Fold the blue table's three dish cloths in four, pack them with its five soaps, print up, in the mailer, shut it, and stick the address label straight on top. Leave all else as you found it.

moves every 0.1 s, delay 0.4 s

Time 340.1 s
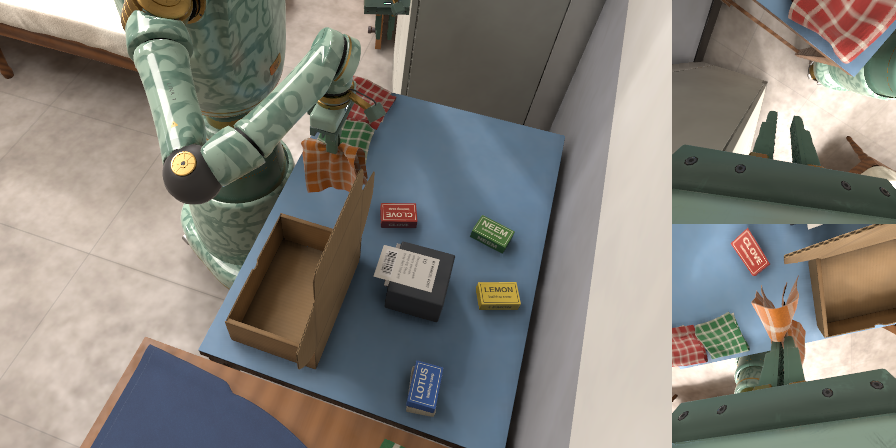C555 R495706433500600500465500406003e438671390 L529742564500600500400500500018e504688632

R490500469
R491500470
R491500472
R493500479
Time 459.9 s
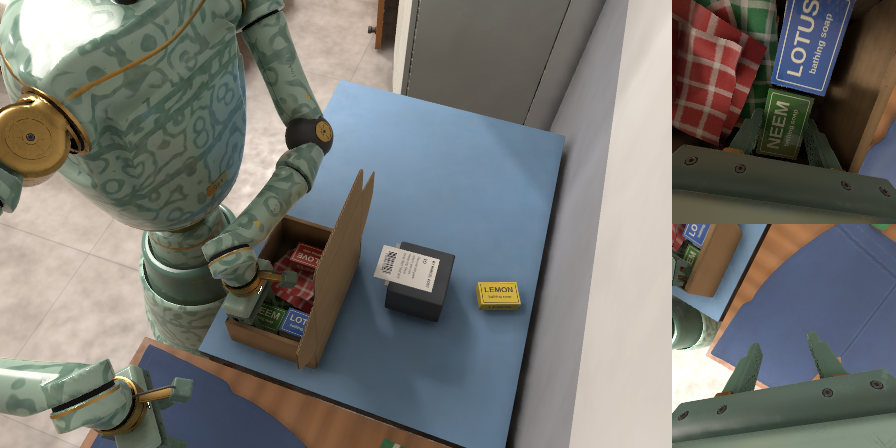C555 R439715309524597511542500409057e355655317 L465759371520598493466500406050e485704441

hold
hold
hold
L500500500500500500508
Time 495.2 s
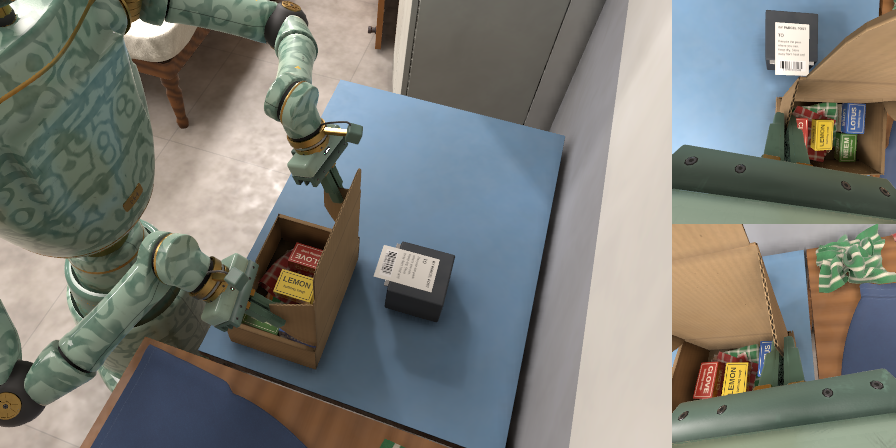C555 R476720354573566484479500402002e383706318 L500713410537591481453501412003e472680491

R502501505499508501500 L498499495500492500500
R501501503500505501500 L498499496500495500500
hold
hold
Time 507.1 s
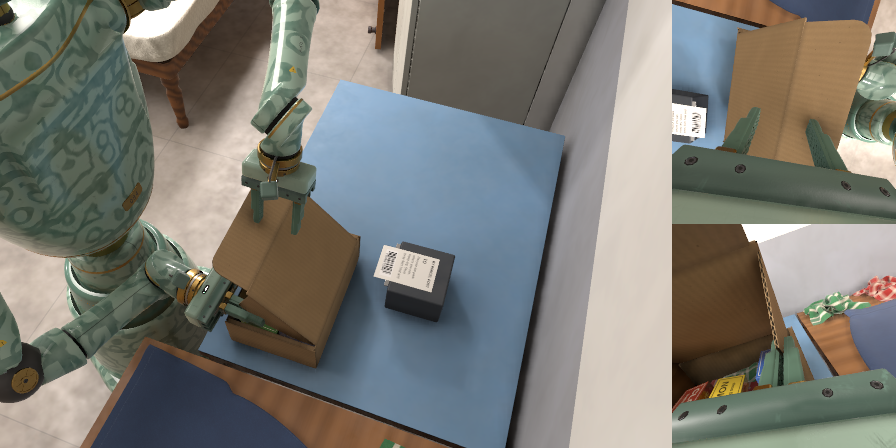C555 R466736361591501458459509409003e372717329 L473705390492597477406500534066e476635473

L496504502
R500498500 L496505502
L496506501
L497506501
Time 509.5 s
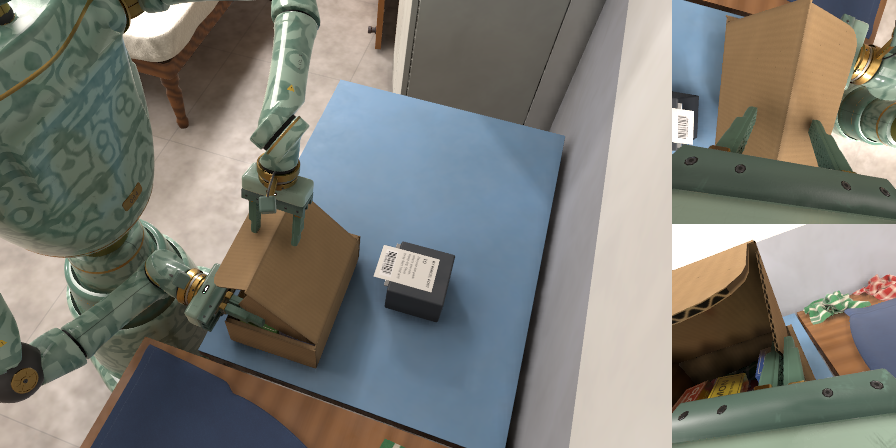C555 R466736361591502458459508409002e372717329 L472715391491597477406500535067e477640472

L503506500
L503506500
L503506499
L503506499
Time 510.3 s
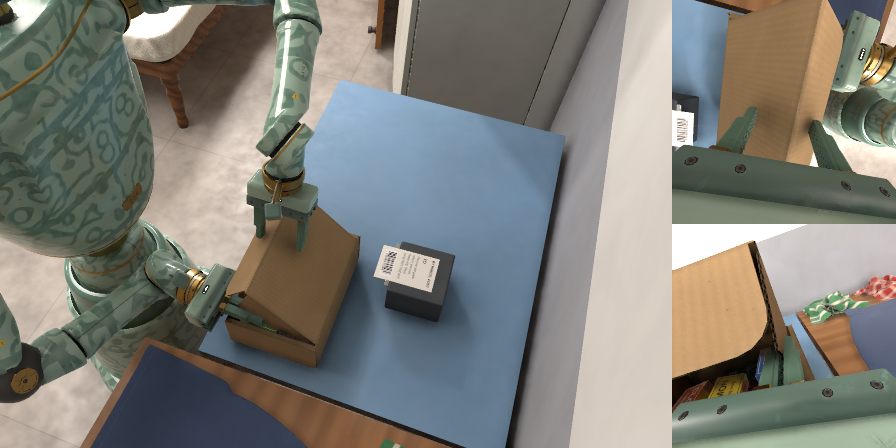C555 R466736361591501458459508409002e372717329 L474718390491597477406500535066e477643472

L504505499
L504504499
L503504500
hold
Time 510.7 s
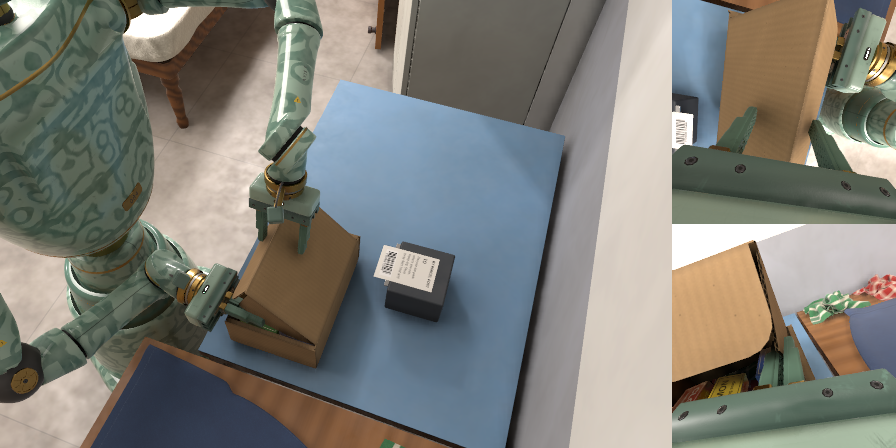C555 R466736361591502458458509409002e372717329 L474720390492597477406500535066e477644471

hold
hold
R500499501499500500527
hold
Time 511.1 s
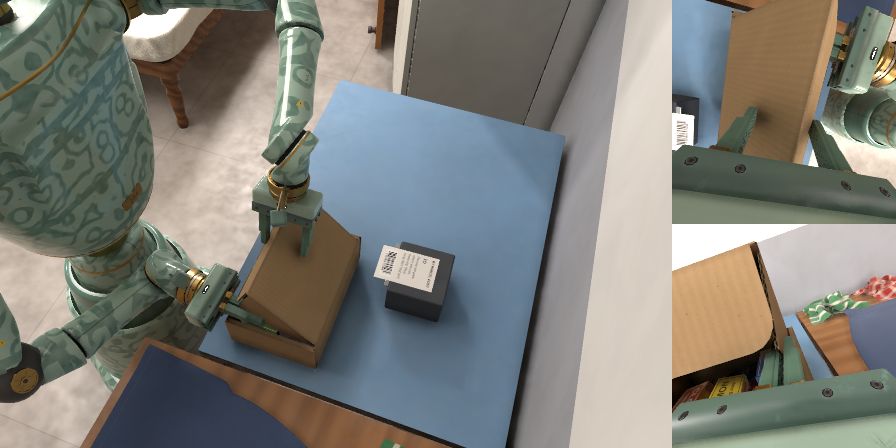C555 R466736361591501458458509410002e372717329 L475721389492597477406500535066e477645471

hold
hold
hold
hold
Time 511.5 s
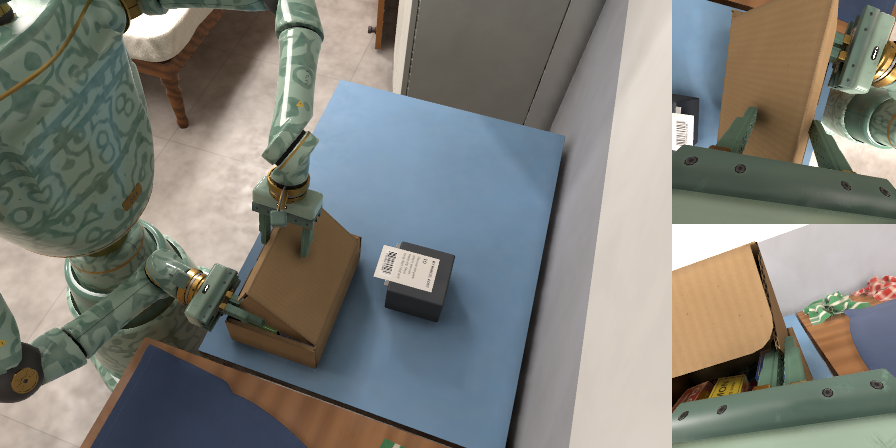C555 R466735361591501458458508409020e372717329 L476721389492597477406500535066e477645471

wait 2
R498500500
R496500502
R492500504
R487499506
R482498507
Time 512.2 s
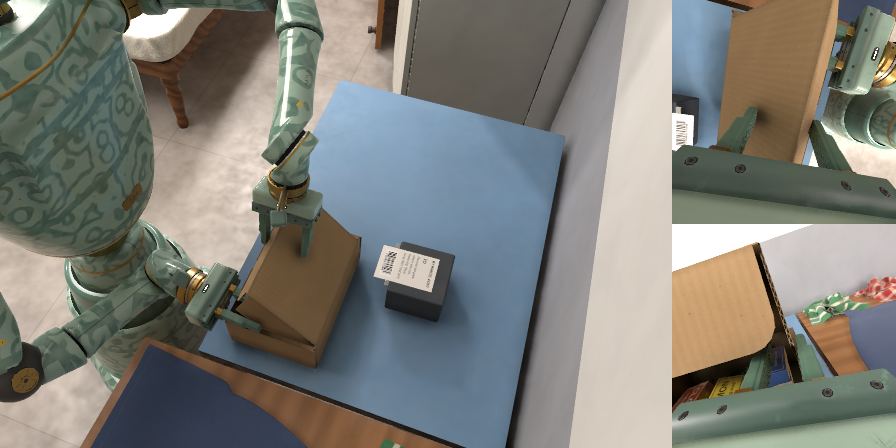C555 R466735361591501458458508409029e372717329 L475722390492597477406500535066e477646471

R481498508
R481499507
R481499505500499502500e490499496
R483498500501498505500
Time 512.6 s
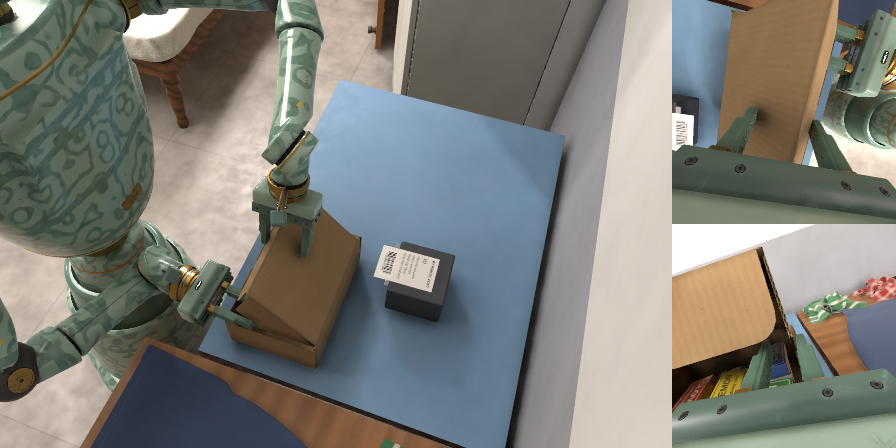C555 R461735363591501458458508409029e368718330 L475722390492597477406500535066e477646471

R485496493501496508500
R486496488501495511500
R487495485501494514500
R489495483501494515500
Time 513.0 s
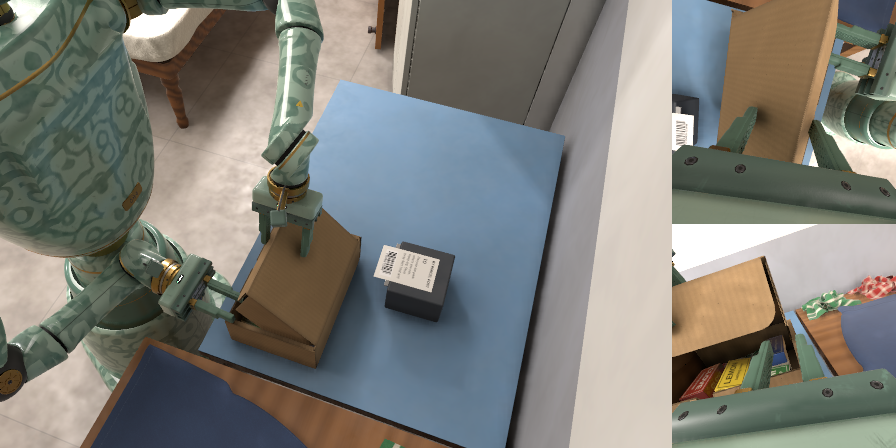C555 R453735365591503459459507409029e364718329 L475722390492597477406500535066e477646471

R491495483502495515500e494474472
R493495483503495515500
R495495483503495515500
R497495483503496515500
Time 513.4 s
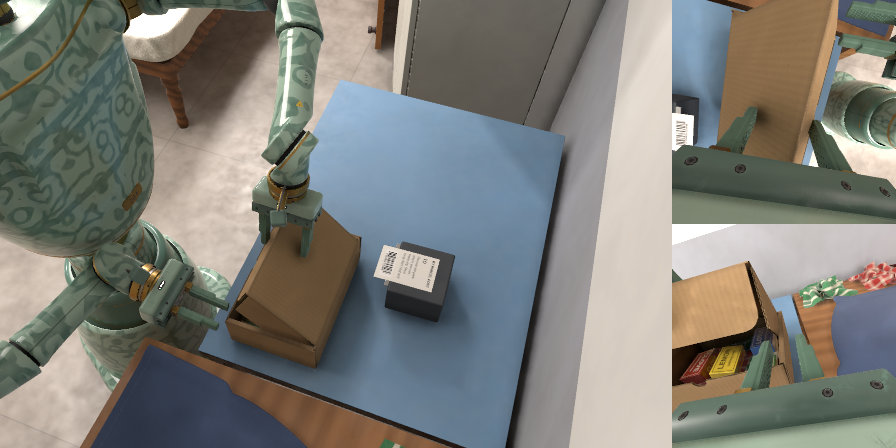C555 R447733359592524468467501406029e358709316 L475722390492597477406500535066e477646471

R497495483504496515500
R497495483504496514500
R497495484504496514500
R497496486503496513500
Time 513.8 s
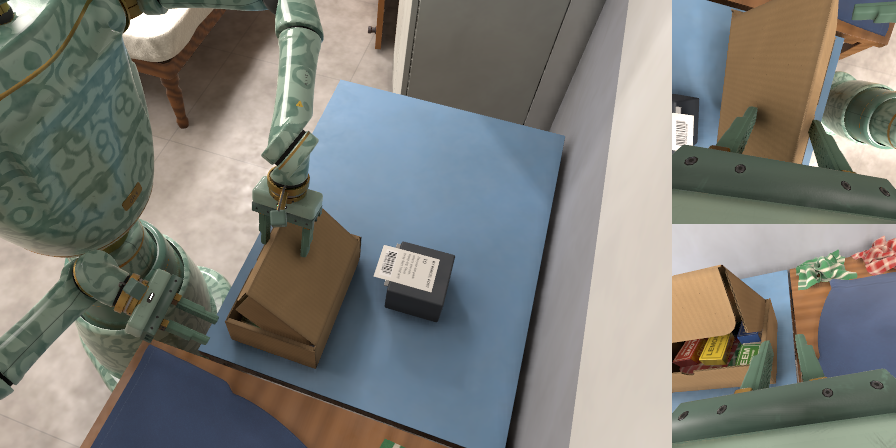C555 R444731352586545476474498403029e356697306 L475722390492597477406500535066e477645471

R497496490502498509500
R498498494502499505500 L501500500
R500499498
hold
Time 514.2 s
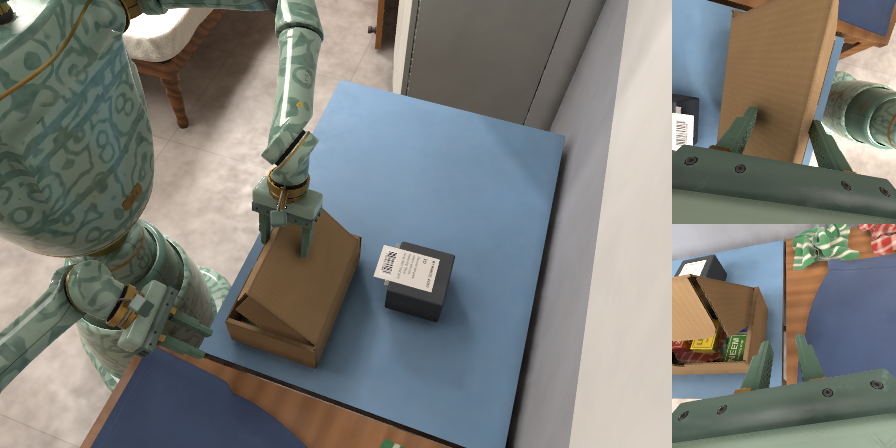C555 R443729346577561484480499402029e355687300 L475722390492597477406500535066e477646471

hold
L501501500
L499502500499500497500
L498504501498500496500
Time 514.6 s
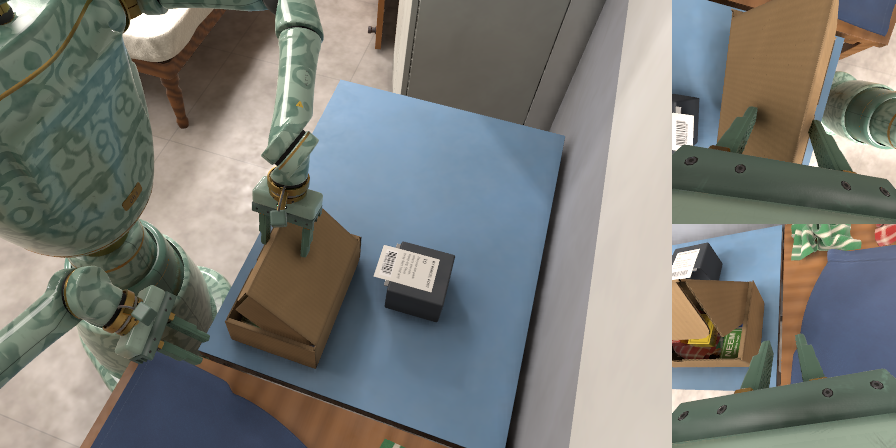C555 R442728344573567487482500402029e355682297 L476722390492597477406500535066e477645471

L498504501498500496500
L498505501499500496500
L498505502499500495500
L498505502498500495500
L498505502498500496500
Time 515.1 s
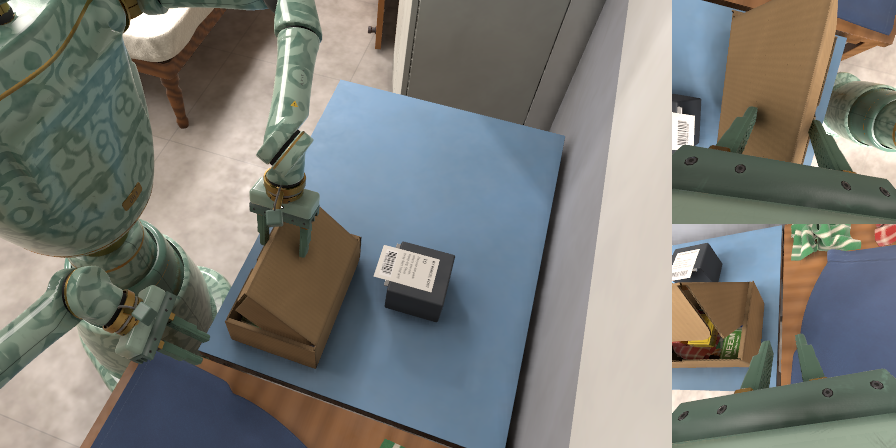C555 R442728344573567487482500402029e355682297 L475723390496597475406505535067e477645471

L498505501499500496500
L498505501499500496500e499495496
L498505501499500496500e500498499
L498505502499500496500e500501499
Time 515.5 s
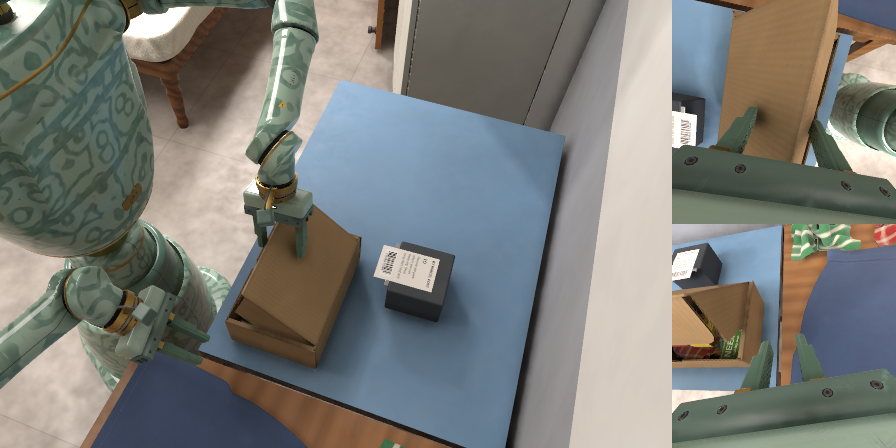C555 R442728344573567487482500402029e355682297 L474724390502596473407511534066e477645472

L498505502499500496500
L498505501499501496500
L498506501499500496500
L498506502499500496500
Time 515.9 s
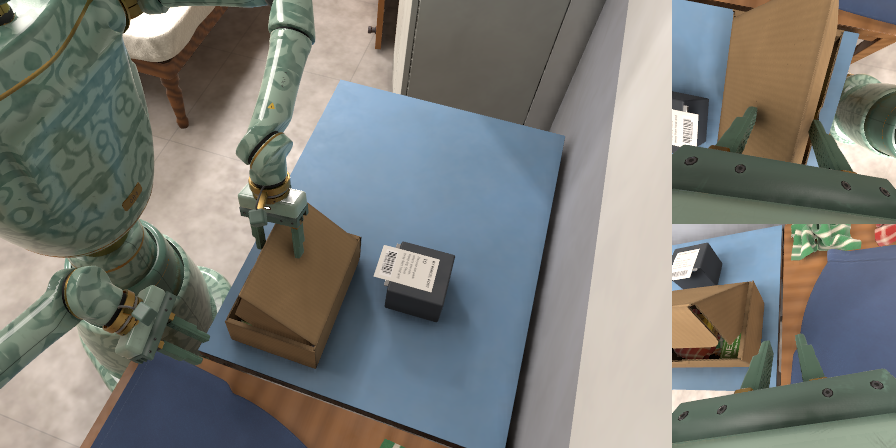C555 R442728344573567487482500402029e355682297 L473726390507596471408517534067e477644472

L499505502499500496500
L499505502499500496500
L499505501499500496500
L499506501499500496500
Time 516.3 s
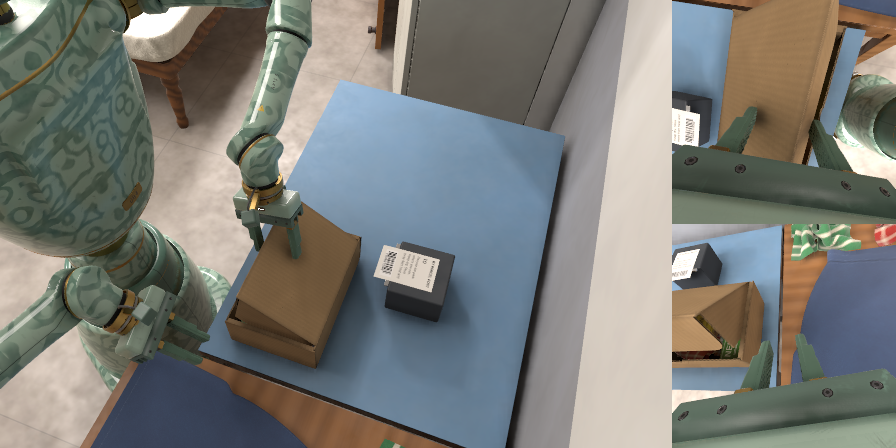C555 R442728344573567487482500402029e355682297 L472728391513594469409524534067e477644471

L498506501499500496500
L499506501499500496500
L499505501499500496500
L499505501499500496500
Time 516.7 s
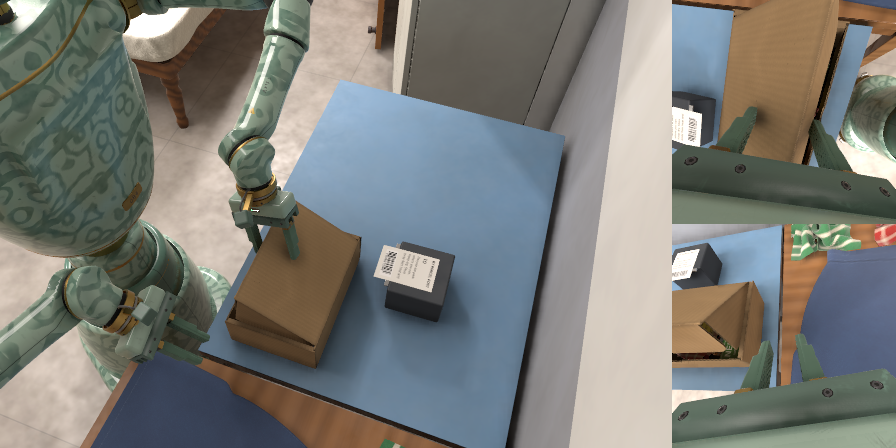C555 R442728344573567487482500402029e355682297 L471730391519593467411530533067e477646471

L499506501499501496500
L499506501499501496500
L499505501499500497500
L499504501499500497500
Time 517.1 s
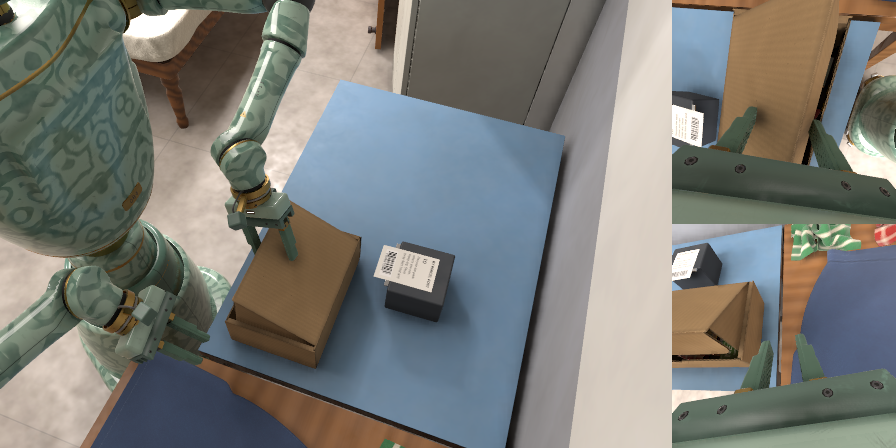C555 R442728344573567487482500402029e355682297 L470732391525590465413537532067e477648471

L499503500499500498500
hold
hold
hold
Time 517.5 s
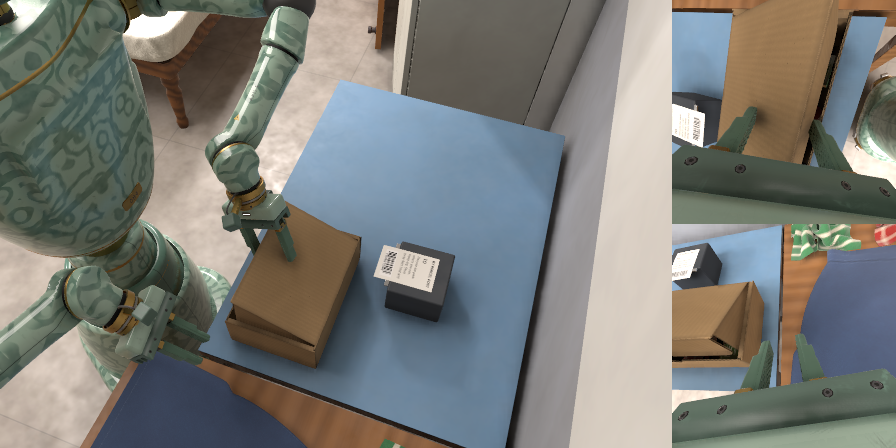C555 R442728344573567487482500402029e355682297 L470734392529588463415542532067e477650470

L500501500501500502500
L499501501502499506500
L499502501503499507500
L499502501503500507500
L498502501503500507500
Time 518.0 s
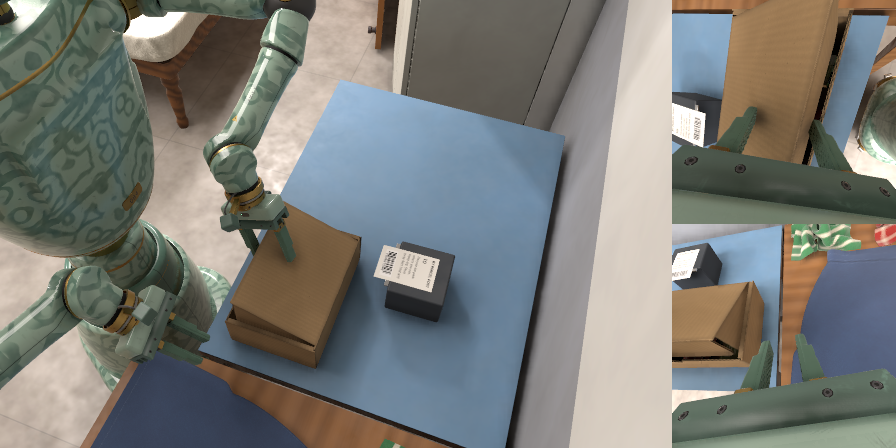C555 R442728344573567487482500402029e355682297 L470735392531588463415543532067e477651470

L498503501502500507500e500496499
L498503501502500507500
L499502501503500507500
L499502500503499507500
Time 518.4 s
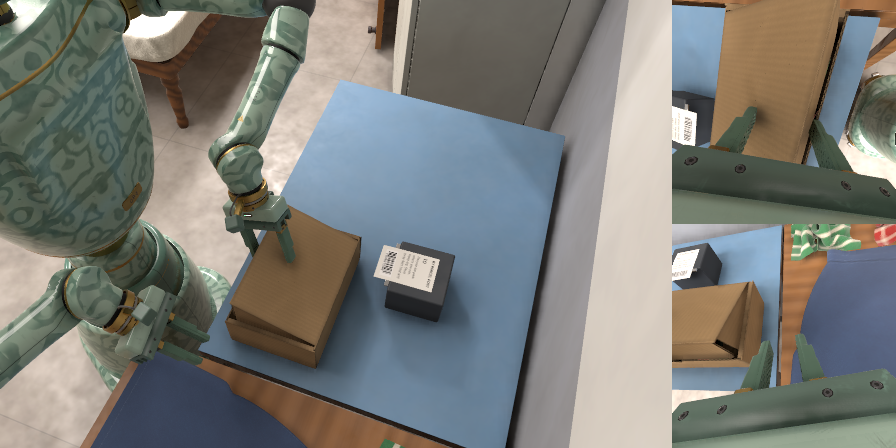C555 R442728344573567487482500402029e355682297 L469735392522592466412533533067e477649470

hold
L499501500
L500500500500500500500
hold
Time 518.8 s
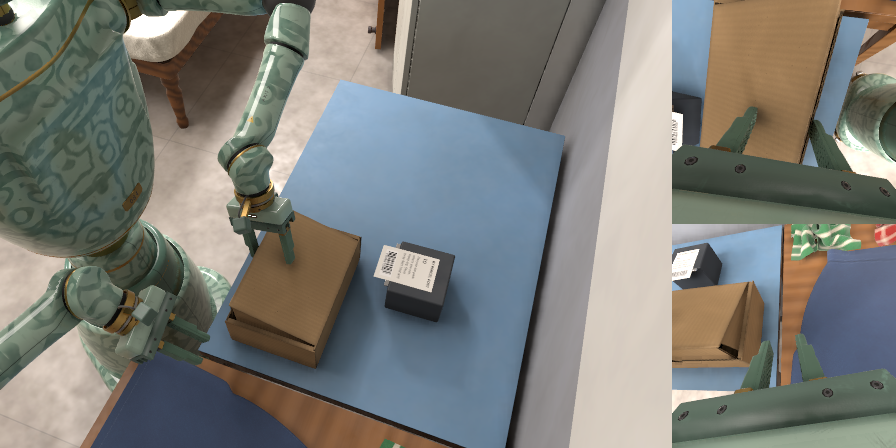C555 R442728344573567487482500402029e355682297 L469735392514594469409525534066e477648470

hold
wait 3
L498500500500500501500
L497501501501501503500
L497501501501501504500
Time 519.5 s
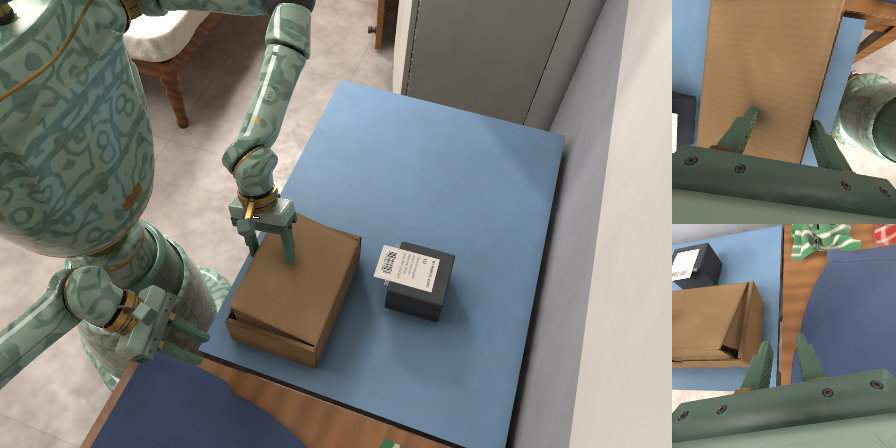C555 R442728344573567487482500402029e355682297 L469736392512595470408522533066e477648470

L497502500501500505500
L497502500502500505500
L497502500502500505500
L498502500501500505500
L498503500501500505500
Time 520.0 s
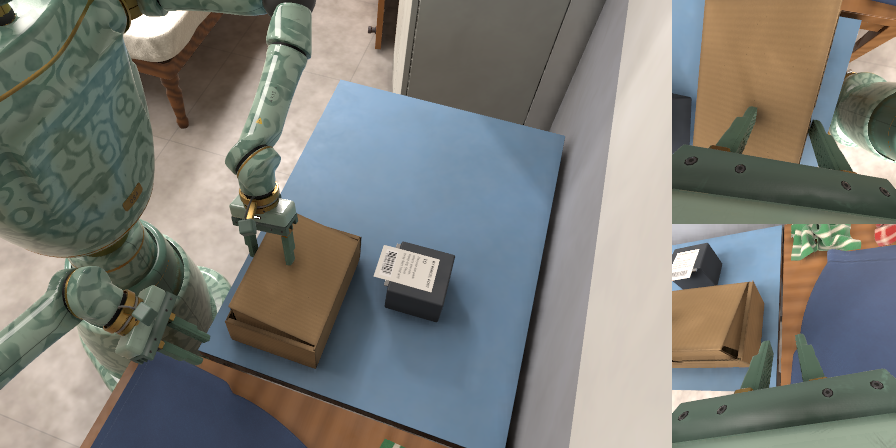C555 R442728344573567487482500402029e355682297 L468736392507596471407517534066e477649470

L498503501501500504500
L499503501501500503500
L499503501501500503500
L499503501501500503500
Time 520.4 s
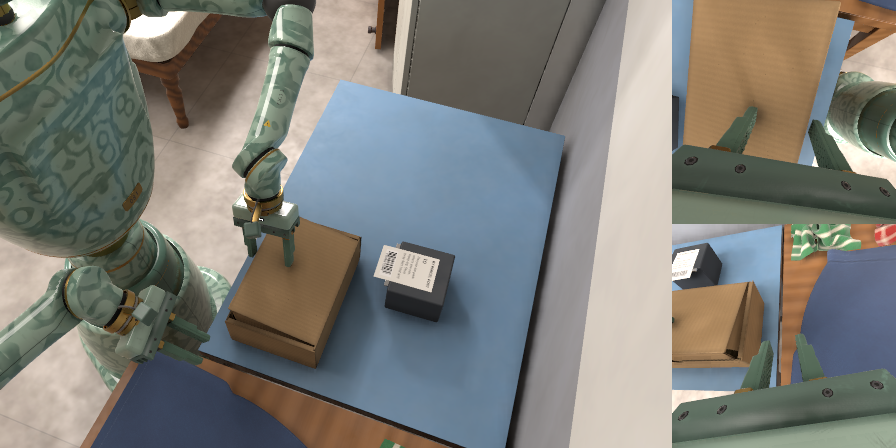C555 R442728344573567487482500402029e355682297 L467737392502596473407511534066e477649470

L499503500501500503500
L499503500502500503500
L499503500
L499503500501500502500
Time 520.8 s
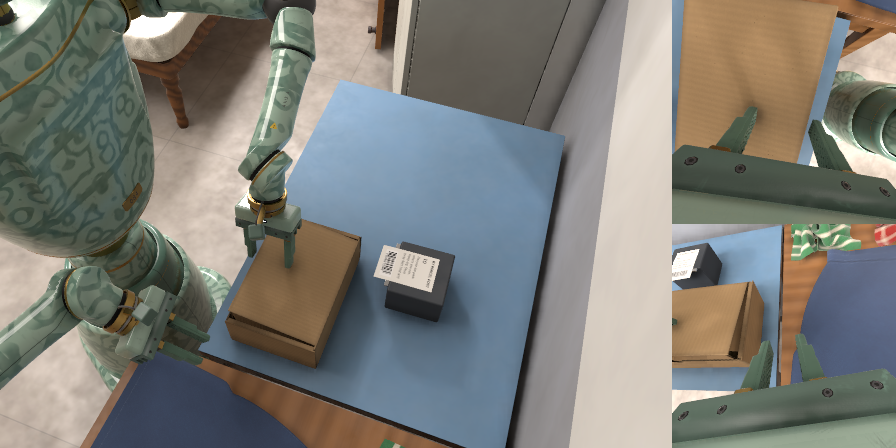C555 R442728344573567487482500402029e355682297 L467738392497597475406506534066e477651470

L499503501501500503500
L499503501
L499504500
L499504500500500502500
